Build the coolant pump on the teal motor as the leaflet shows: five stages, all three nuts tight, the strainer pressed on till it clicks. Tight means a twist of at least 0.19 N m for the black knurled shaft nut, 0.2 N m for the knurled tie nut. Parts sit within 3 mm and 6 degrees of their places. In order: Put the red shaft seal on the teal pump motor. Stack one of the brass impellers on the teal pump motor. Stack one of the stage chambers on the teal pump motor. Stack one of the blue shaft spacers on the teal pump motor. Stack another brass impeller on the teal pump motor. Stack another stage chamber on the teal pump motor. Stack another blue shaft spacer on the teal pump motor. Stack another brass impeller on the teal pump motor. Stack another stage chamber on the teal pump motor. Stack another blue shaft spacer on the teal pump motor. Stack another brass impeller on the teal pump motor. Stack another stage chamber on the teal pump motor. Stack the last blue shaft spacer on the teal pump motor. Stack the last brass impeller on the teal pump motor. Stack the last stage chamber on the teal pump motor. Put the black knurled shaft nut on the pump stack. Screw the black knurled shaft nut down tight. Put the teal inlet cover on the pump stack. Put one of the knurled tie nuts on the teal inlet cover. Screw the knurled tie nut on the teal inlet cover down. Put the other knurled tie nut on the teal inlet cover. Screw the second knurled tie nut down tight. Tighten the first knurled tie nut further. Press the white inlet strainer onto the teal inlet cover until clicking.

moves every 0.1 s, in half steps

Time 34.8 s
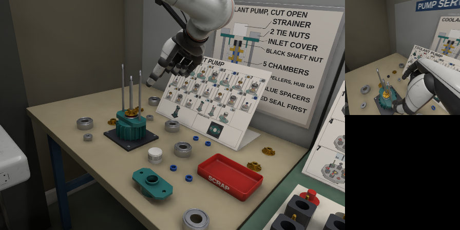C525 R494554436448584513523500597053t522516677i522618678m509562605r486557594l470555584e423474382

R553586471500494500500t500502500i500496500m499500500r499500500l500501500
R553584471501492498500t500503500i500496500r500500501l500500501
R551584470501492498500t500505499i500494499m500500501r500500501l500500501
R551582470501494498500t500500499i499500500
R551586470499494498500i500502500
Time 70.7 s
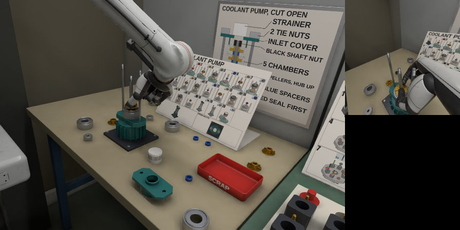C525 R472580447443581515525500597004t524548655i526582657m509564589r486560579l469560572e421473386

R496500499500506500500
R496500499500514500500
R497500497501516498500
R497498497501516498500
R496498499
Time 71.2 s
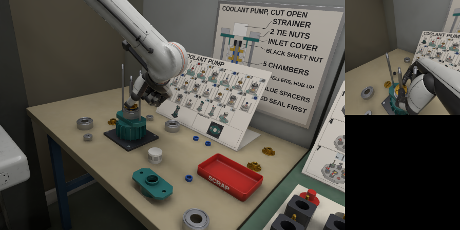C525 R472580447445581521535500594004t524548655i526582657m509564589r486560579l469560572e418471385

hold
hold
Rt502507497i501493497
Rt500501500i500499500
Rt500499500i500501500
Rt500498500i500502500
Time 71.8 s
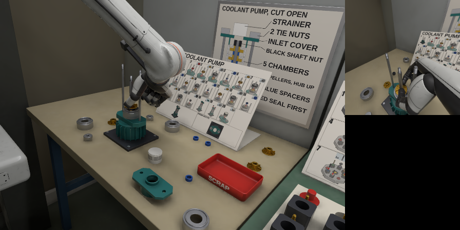C525 R472580447445581522536500593005t524547655i526583657m509564589r486560579l469560572e417471385

Rt500497500i500503500
Rt500494500i499507500m500499505r500498503l500499502
Ri498507500m500498510r500498509l501497507
Rt501498500i499505499m500497511r500498508l500498505
Rm500500508l501497505
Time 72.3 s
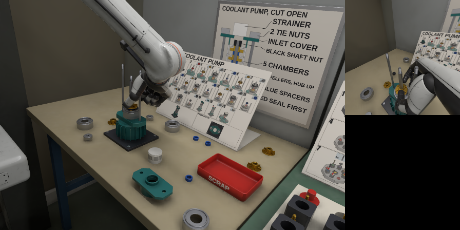C525 R472580447446581522536500593014t524541655i525591657m509561599r486558587l469557578e417471385

Rm500500506r500500503l501498504
Rr500500503l501498504
Rr500500503l501500503
R498490499m500500501r500500503l500500502
R498474499r500500503l500501502
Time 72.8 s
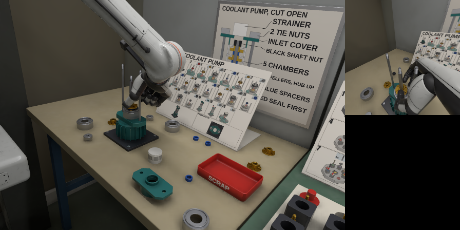C525 R472580447446581522536500593013t525542655i525592656m509561605r486557592l470555583e417471385

R498446499
R498418499
R499400498
R499396498
R498410499
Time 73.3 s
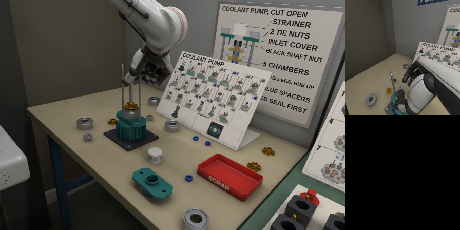C525 R472558447446582522537499593013t525542655i525592656m509561605r486557594l470556584e406466382

R498436499
R498464499
R500486500
hold
hold
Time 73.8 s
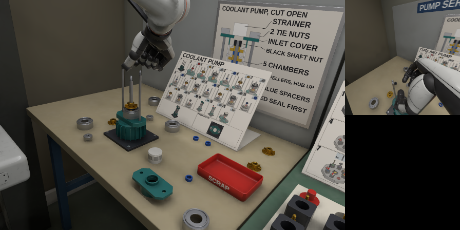C525 R472549447446581521536500593013t525542655i525592656m509561605r486557594l470556584e403464382

R498498499500500500500
Rt500499501i499502503
Rt500490511i497513514
R498500499t499473521i496534521
Rt500456519i498546515
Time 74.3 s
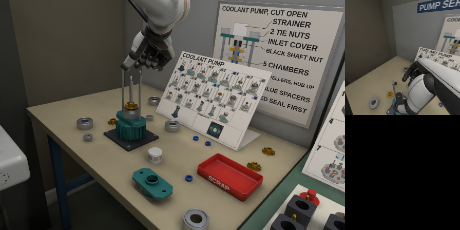C525 R472549447446581521536500593035t525529668i521610673m509561605r486557594l470556584e403464382

Rt498460508i500537503
Rt497472499i501517498
Ri501507498
hold
hold
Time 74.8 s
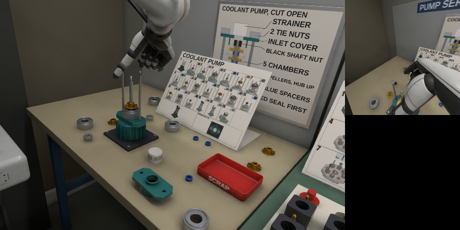C525 R472549447446581521536500593097t521485675i522647677m509561605r486557594l470556584e403464382

Rt500499500
R498496499t500507501i499496501
R500484500t500513501i499491501
R506470502500502500500t500514501i499489500
R515466506500508500500i500493499
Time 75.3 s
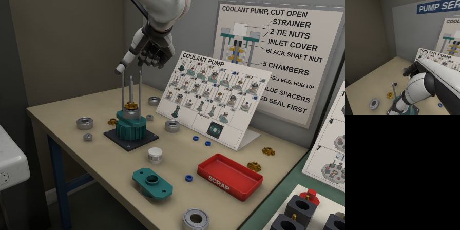C525 R472546448446581522537500593081t521496676i521634680m509561605r486557594l470556584e403464382

R526470511500514500500
R546468521500522500500i500494499
R563466529501528498500t500502498i500490500
R572466532501534498500t500509500i500489500
R574472532501536498500t500512500i500489500
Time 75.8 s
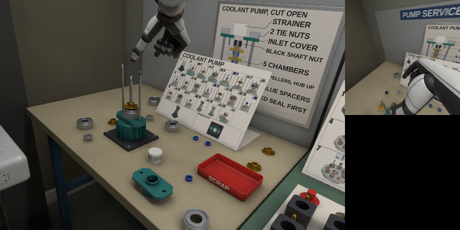C525 R487537454452581533556500583066t521504677i521621678m509561605r486557594l470556584e404465383

R568488531501538498500t500512500i500496500
R561506529501538498500t500510500i500495500
R546532521503538497500t500501500i500496500
R537558516501538496500t500506500i501488499m500500497r500500497l501500498
R522582510501536496500t500503500i500499500m500500501r499500500l501500500
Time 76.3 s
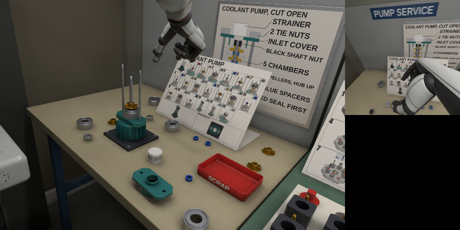C525 R503542462464581547580501560048t521516677i521610678m509561604r486557593l470556584e405465384

R513598506501534496500t500507500i500497500m500501500r499500500
R507606504501534496500t500501500i500505500m500500502r500500501
R505604503499532498500l500500501
R504602501499530498500t500498500
R504602501499528498500
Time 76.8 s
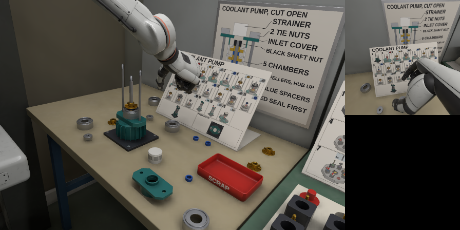C525 R507569465480580556594500535045t521520677i522613678m509561606r486557593l470556585e407466387

R501596498499518498500
R499592498
R499588498
R497582497
R497566497
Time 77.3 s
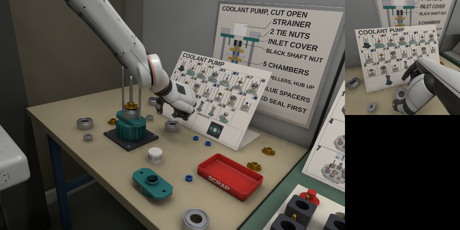C525 R508594465484581557596499528046t521520677i522613678m509561606r486557593l470556585e418472391

R496544499
R496520499
hold
R499500498
hold
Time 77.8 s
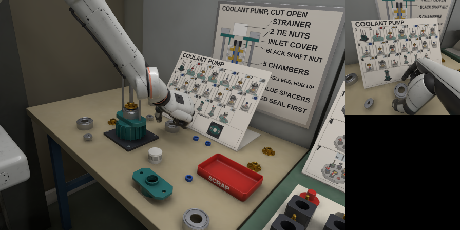C525 R508600465485581557596499527046t521520677i522613678m509561606r486557593l470556585e422475393

hold
R498498499500502500500
R500502500
R504508501
R506516500
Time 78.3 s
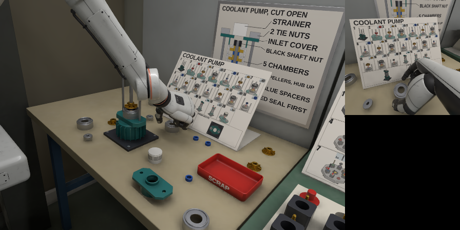C525 R509601465485581557596499526046t521520677i522613678m509561606r486557593l470556585e422475393

R506522500
R504524499
R502520501
R500512500
hold
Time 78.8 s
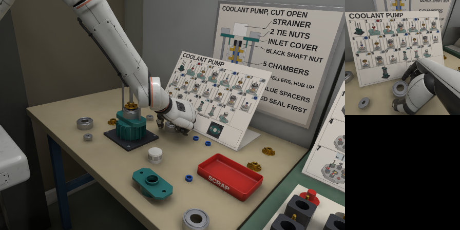C525 R510607465485581557596499526046t521520677i522613678m509561606r486557593l470556585e427479394

hold
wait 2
Rt500504500i500498500
Rt500507500i500495500
hold
Rt500505500i500496500
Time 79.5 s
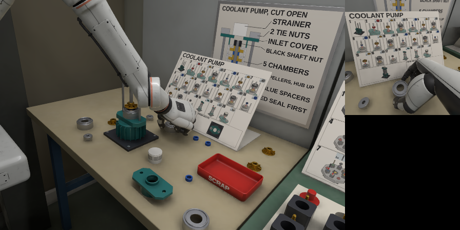C525 R510607465485581557596499526038t522526677i522608678m509561606r486557593l470556585e427479394

Rt500504500i500496500
Rt500499500i500496500
Ri500496500
Rt500504499i500498500l500500499
Rt500511498i500493499m500500496r500500497l500500497
Rt501516498i501488498m500499495r500500496l501500496
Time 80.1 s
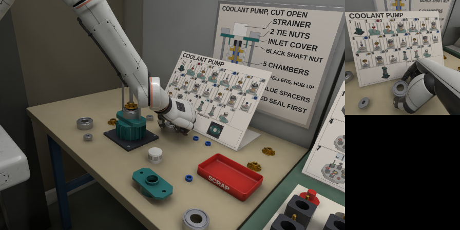C525 R510607465485581557596499526034t521528676i522604678m509561604r486557593l470556584e427479394

Rt501515498i501486498m500500495r500500496l501501496
Rt502515498i502485498m500500495r500500496l501501496
Ri502485497m500500495r500500496l501501497
Rm500500496r500501496l501501497
Rm500500496r500501496l500501497
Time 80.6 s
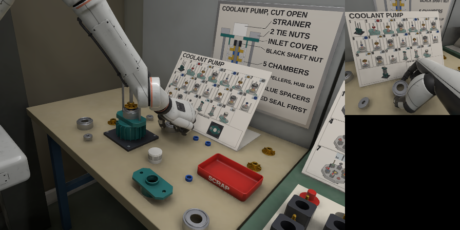C525 R510607465485581557596499526032t522529677i522604678m509561596r486557586l470557577e427479394

R498494499m500500496r500501496l500501497
R498482499t501516497m500500496r499501496l500501497
R499466498
R499448498m500502498r499502498l500501498
R499438498
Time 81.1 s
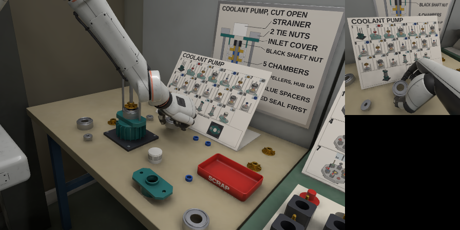C525 R510600465486581557597499526032t521529677i522604678m509562591r486559581l469559573e423476393

R498434499
R498434499m500501499r500502499
R498432499499492502500
R496426499500482500500
R495412497500472500500
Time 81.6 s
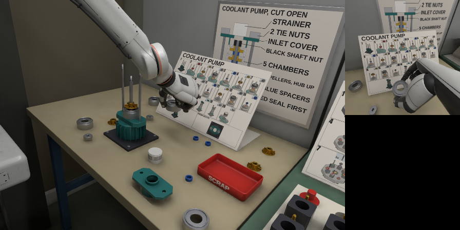C525 R509582465482581556595499532033t521529677i522604678m509564589r486561580l469559572e414470389

R489404493502464501500
R488398491501462502500
R486400490499462502500
R478406488499460502500
R469416485501460502500
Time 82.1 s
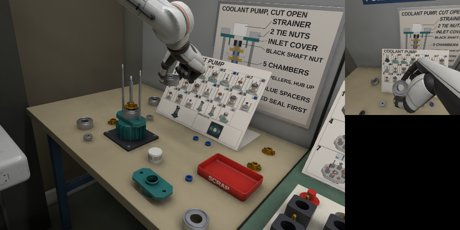C525 R504557463465582546579499561033t521529676i522604678m509564589r486561580l469559572e411468385

R461428481501460502500
R452436477501460502500
R441446472501460502500
R434454468501460502500
R426460466501460504500
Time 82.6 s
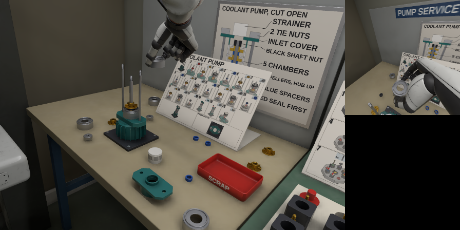C525 R490541455452582531553499585033t521529676i522604678m509564589r486561580l469559572e409467384

R424466465499460504500
R434474470499462504500
R446490477501466504500
R463522484501478504500
R478550490
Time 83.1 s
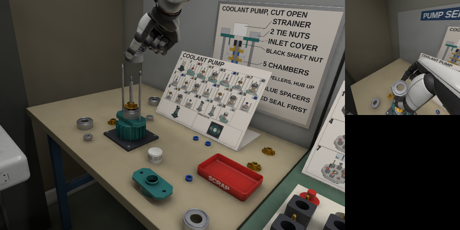C525 R474538447445582516527499596033t521529676i522604678m509564589r486561580l469559572e406465383

R489556495
R496542499
R498520499
hold
hold
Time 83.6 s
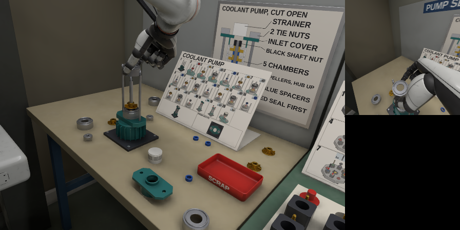C525 R473548447443581515526500597033t521529676i522604678m509564589r486561580l469559572e409467383

R498504499
R498512499
R498520501
R498524499
R498524499
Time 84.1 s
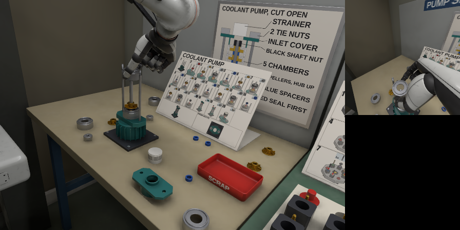C525 R472552447443581515526500597033t521529676i522604678m509564589r486561580l469559572e410467384

R499526498
R498542499
R500560500
R498574499
R499578498
